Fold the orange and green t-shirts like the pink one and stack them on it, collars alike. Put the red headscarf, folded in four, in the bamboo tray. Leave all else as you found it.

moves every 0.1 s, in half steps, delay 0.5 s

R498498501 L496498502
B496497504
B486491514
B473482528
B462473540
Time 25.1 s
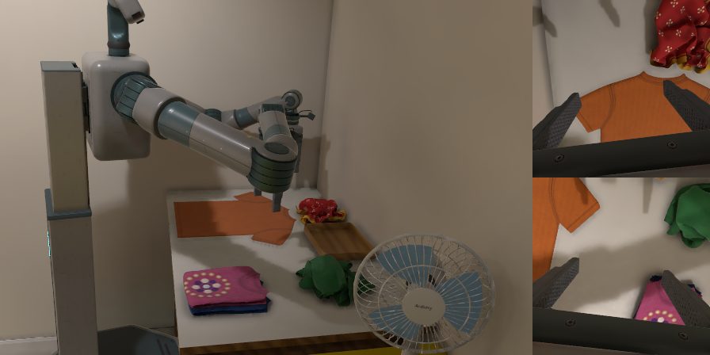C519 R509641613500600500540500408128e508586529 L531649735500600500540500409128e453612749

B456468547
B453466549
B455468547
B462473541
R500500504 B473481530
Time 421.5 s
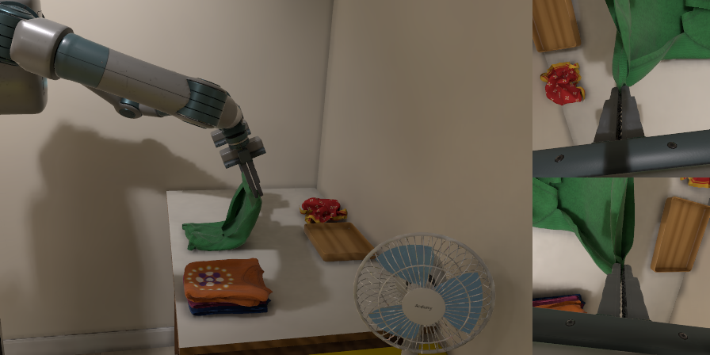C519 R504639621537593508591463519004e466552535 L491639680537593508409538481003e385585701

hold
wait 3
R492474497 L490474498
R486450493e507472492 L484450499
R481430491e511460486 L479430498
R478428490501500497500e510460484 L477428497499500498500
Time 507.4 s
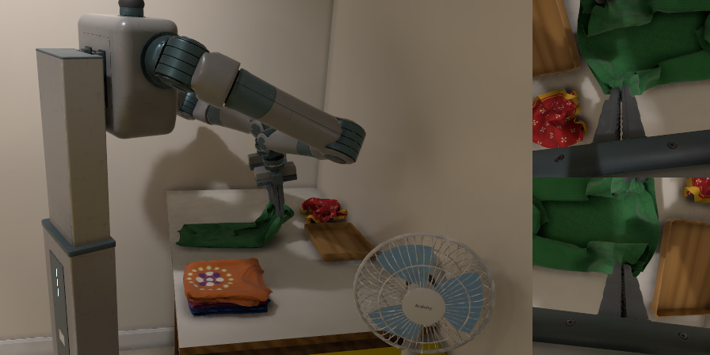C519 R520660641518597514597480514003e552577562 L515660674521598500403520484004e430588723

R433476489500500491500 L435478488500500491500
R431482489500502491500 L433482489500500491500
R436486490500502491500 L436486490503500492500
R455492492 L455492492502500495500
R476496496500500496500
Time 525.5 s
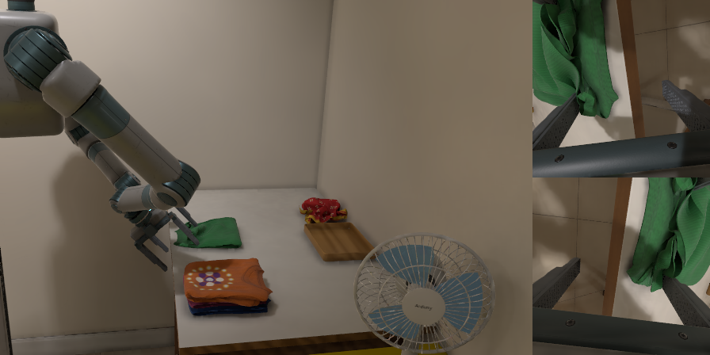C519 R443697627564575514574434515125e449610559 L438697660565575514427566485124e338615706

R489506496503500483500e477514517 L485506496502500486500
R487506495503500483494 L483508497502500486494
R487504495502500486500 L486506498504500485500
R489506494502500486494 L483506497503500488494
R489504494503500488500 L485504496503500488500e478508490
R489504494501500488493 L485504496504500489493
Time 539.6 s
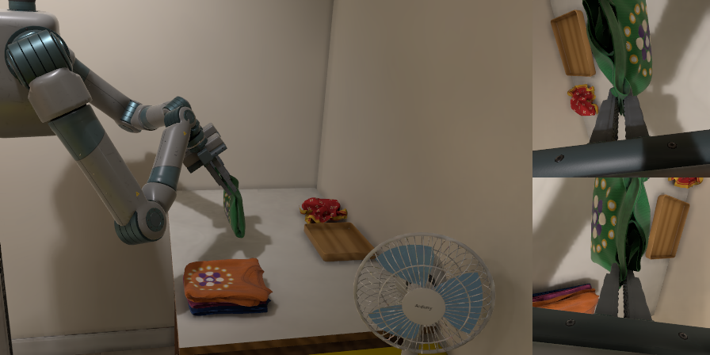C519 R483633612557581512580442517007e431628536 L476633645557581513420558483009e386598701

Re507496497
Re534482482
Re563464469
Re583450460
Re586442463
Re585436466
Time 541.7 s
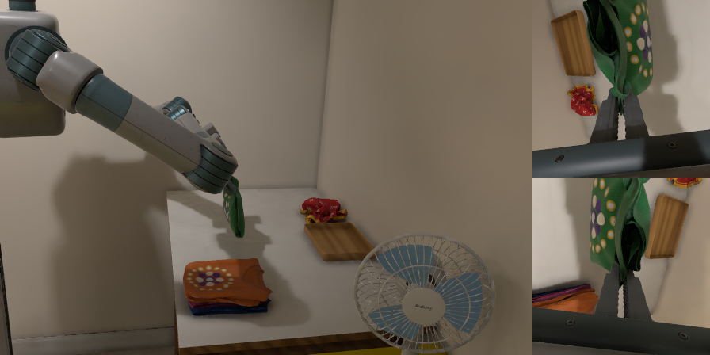C519 R483633612558581512579441517007e476583525 L476633645557581513420558483009e386598701

hold
hold
hold
hold
hold
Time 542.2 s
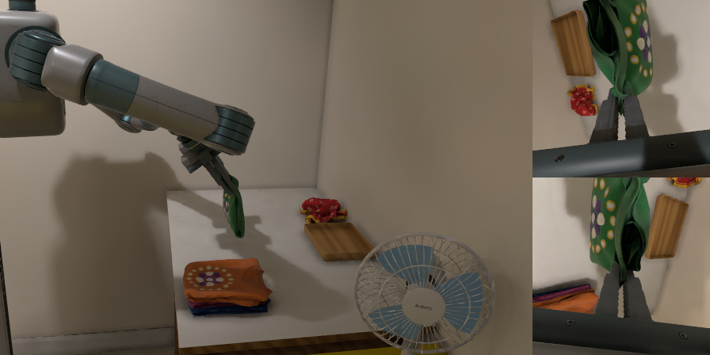C519 R483633612557581512579441517007e484562531 L476633645557581513420558483009e386598701

hold
hold
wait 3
R489496490498496505500 L485494487495496504500
R480492480496492511500 L471490476493492510500
R475488474493488514500 L463488466491488515500
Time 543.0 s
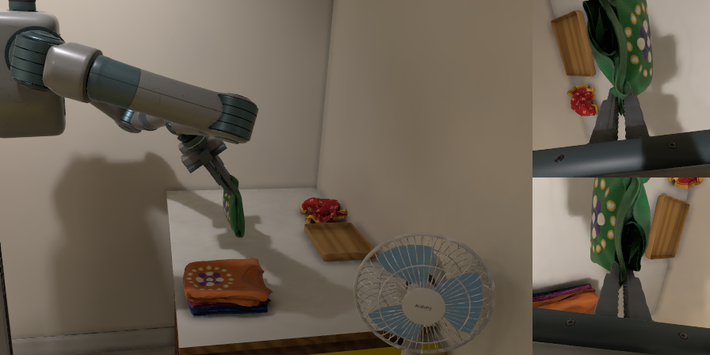C519 R483633612557581512580442517007e484559532 L476633645557581512420558483009e386598701

R473486470492486517500 L459488464491488515500
R476486471492486517500 L460488465491488515500
R476488471492488517500e505470467 L460488465491488515500
R475488474492488517500 L461486467490486518500
R473488475492488517500 L460486465490486518500e528492479
R472488473492486517500 L460488465490488516500e531478490
R472488473492486517500 L460488465491488515500e532468498
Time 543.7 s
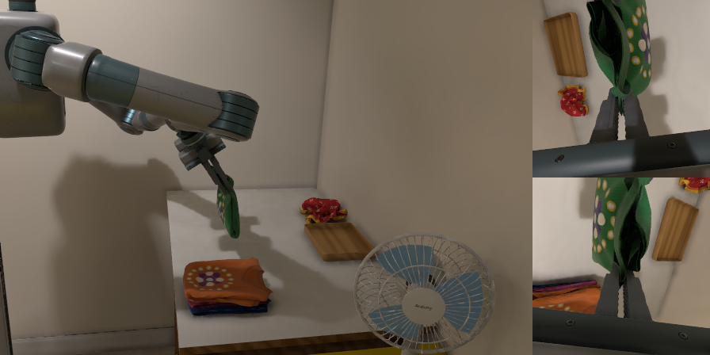C519 R480632608549586513582449525007e485556525 L470632640550586511418551475009e389600696

R474486472492486517500 L460488465491488515500e530468499
R474486472492488517500 L460486465490488516500e530468499
R474488472492488517500 L460488465490488516500e530468499
R472488473494488516500 L460488465490488516500e530468498
R473488475494486516500 L460488465490488516500e528466498
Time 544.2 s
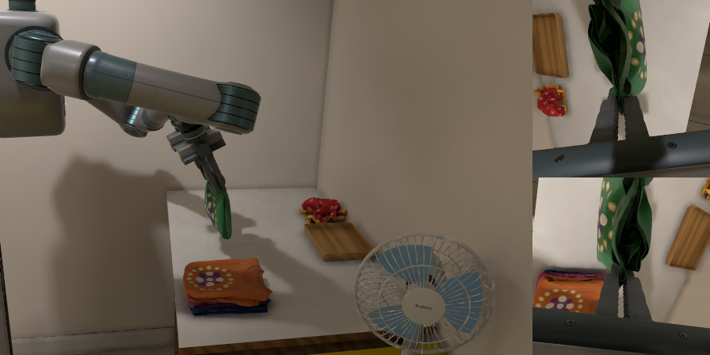C519 R475630602538592512585460535007e486551520 L463629633540591510416541465009e393599692

R472488473492486517500 L460486465490488516500e526466499
R472488473492486517500 L461486467490488516500e526466499
R472488473492488517500 L458488466490488516500e524466500
R475488474491488515500 L461488467490488516500e524464500
R475486474491488515500 L458488466490488516500e523464498
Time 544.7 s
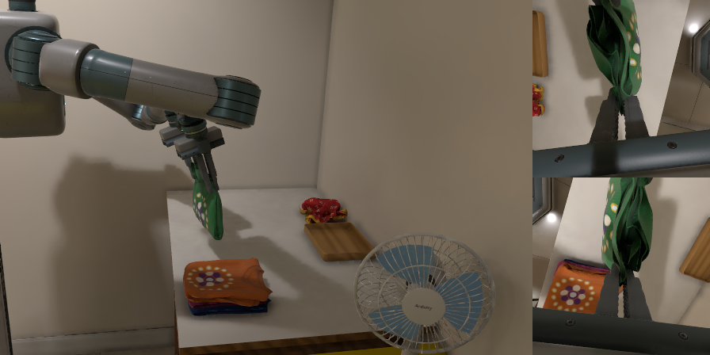C519 R469627596524596510585474546007e486546512 L454627624528596506416528454009e401591691

R473486475492486517500 L461486467490486516500e522464501
R473488475492486517500 L458488466490486516500e522462501
R472488473492486517500 L461488467490488516500e521462502
R474488472492488517500 L458488466490488516500e519462502
R472488473492488517500 L459488468490488516500e518462501
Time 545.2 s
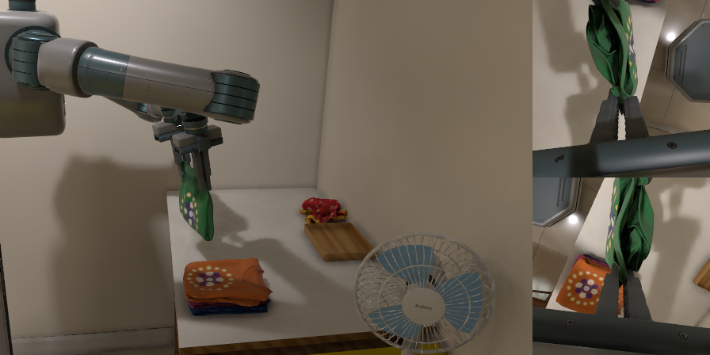C519 R464625590512599507582486555007e485542507 L446625617517599501418515445009e406583691

R473488475492488517500 L458486466490488516500e517462503
R472488473491486515500 L461486467490488516500e516466501
R475488474493486514500 L462488469490488516500e510480498
R481490482494490511500 L473492479
hold
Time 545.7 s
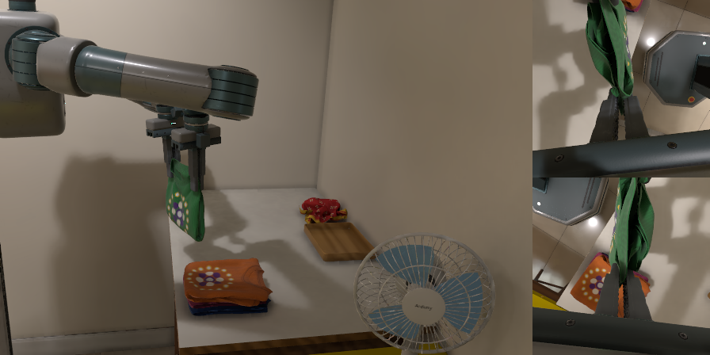C519 R459623584501600502578498563007e484540504 L438623610507600496422503437009e410577691

L492498497
hold
hold
hold
hold
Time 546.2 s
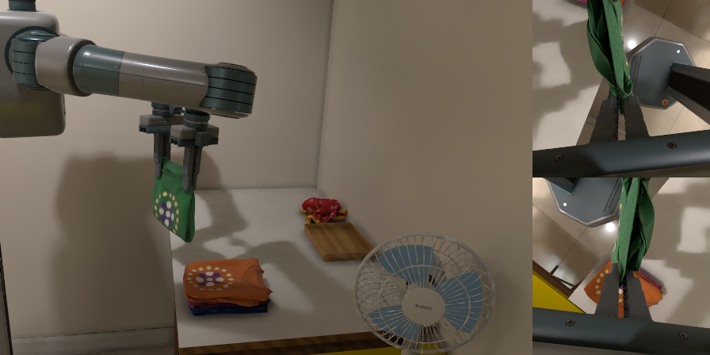C519 R454620578489599496571510570007e484539501 L431620603497599489429490431009e414571691

R495498502 L496498502
L495498504
hold
hold
hold
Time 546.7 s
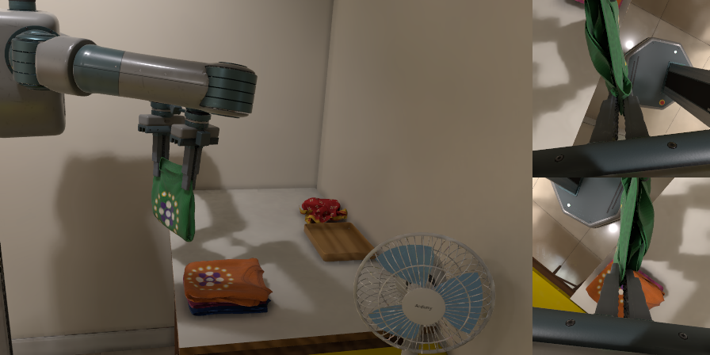C519 R454620578488599496570511570007e484539501 L430620603496599489429490431009e414571690

hold
hold
B500500499
B502501492
B506502479
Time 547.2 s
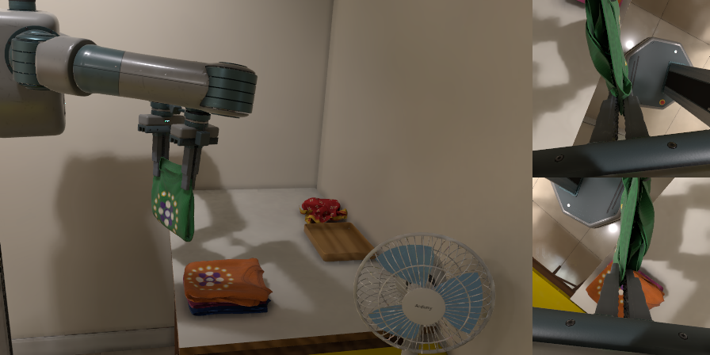C519 R454620579489599496570511570007e484539501 L430620603496599489429490431009e413571691

B511503463
B514505450
B517506440
B519506431
B521506425
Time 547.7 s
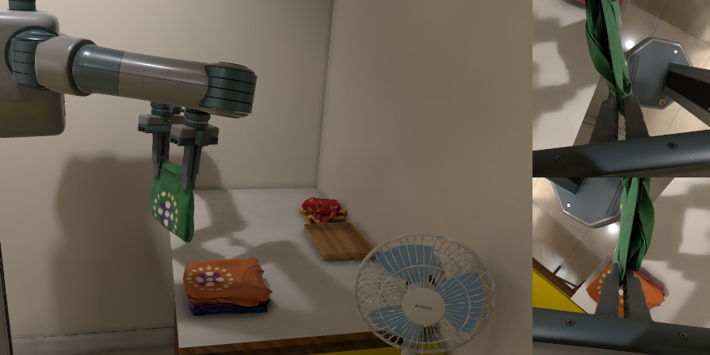C519 R454620577489599496572511569007e483539498 L431620602496599489428490432009e417571690

B522506423
B521506424
R496498502 B520506428
B518506435
B516505445
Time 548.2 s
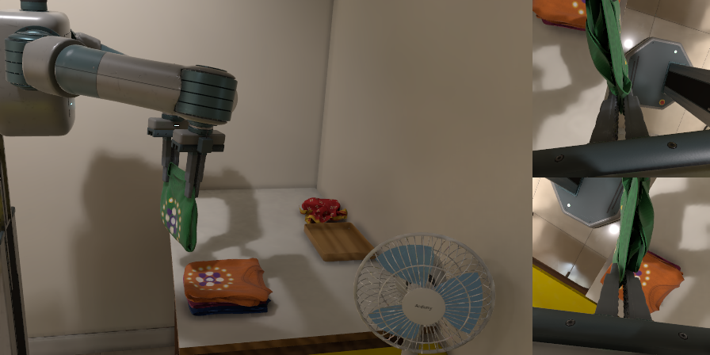C519 R459620559488599498584511553007e469539474 L441620588494599490415490448009e448571675

B512504458
B508502471
R497498503499502498500 B503501486
hold
hold
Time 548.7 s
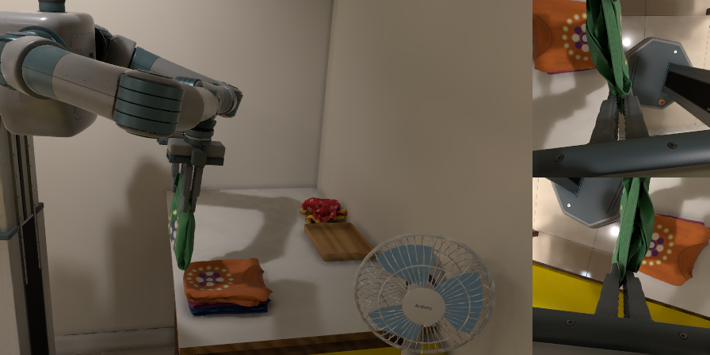C519 R459620536488599502595511530007e448539452 L450620568492599492405490471009e477571652

hold
hold
hold
hold
hold
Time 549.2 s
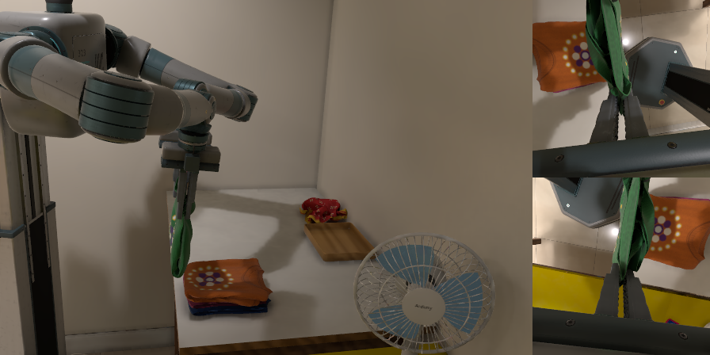C519 R458620529489599503597510522007e443539448 L451620563491599493403490478009e482571646

hold
hold
hold
hold
hold
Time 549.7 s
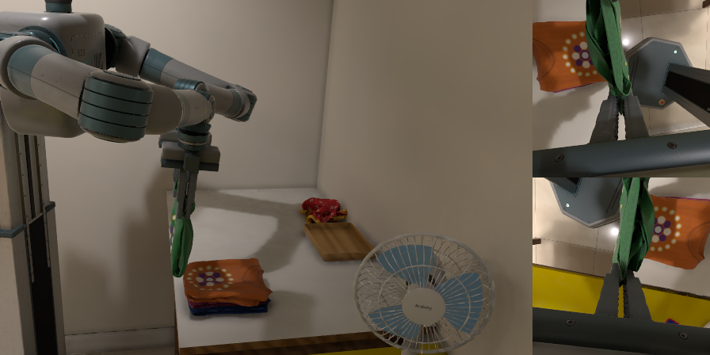C519 R458621529489599503597510522007e443539448 L451620563491599493403490478009e482571646

hold
hold
hold
hold
hold
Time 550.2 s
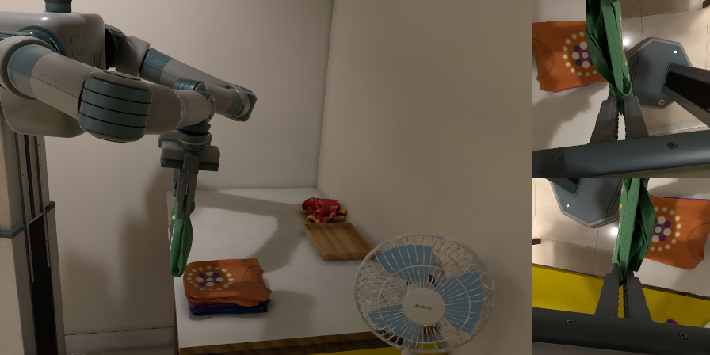C519 R458620530489599503597510523007e443539448 L451620563491599492403490478009e482571646

hold
hold
hold
hold
hold
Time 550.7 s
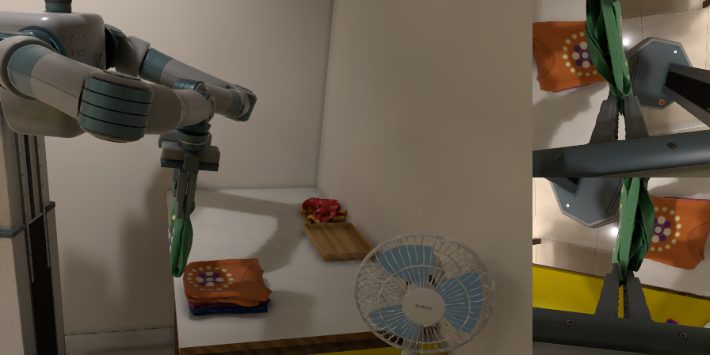C519 R458620530489599503597510523007e443539448 L451620563491599492403490478009e482571646

hold
hold
hold
hold
R503508507499502503500 L503508507499502503500
